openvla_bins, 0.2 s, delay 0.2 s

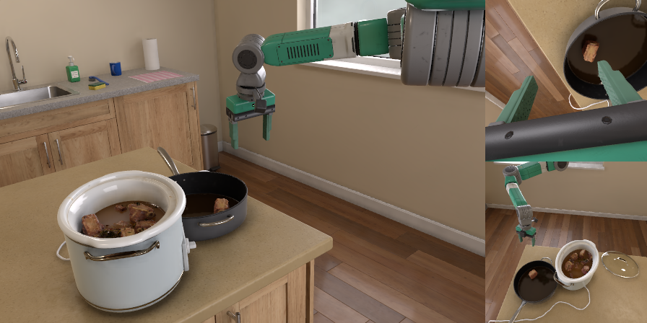R 20 -56 1157, 1 83 55, -89 26 -38, 79. Base. Camera 640, -4 -93 -37

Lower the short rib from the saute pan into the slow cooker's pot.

108 147 151 134 147 138 167 128 128 128
